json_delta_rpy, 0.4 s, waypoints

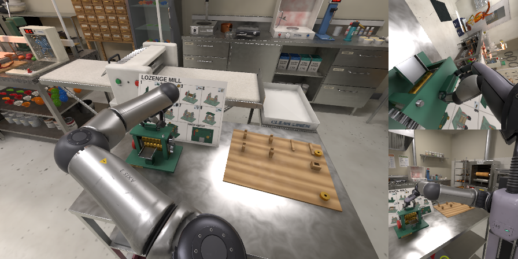R 350 -579 159, 1 -21 -98, 100 -2 1, 30, tips 14 10 105, 13 68 106, 5 38 53, -8 36 47. Base. Head -78 40. Camera 69 -86 602, 16 -75 -65, -98 -21 0

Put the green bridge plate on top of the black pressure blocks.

{"arm": {"position": {"x": -0.3, "y": 1.1, "z": -0.9}, "grip": 0.47, "thumb": {"thumb_x": -0.9, "thumb_y": -5.6, "thumb_z": 0.1}, "index": {"index_x": -0.3, "index_y": 6.1, "index_z": 0.1}, "middle": {"middle_x": 0.0, "middle_y": 0.0, "middle_z": -0.1}, "ring": {"ring_x": 0.0, "ring_y": -0.8, "ring_z": 0.7}}, "base": {"forward": -0.2, "left": 0.0, "turn_left": 0.0}}
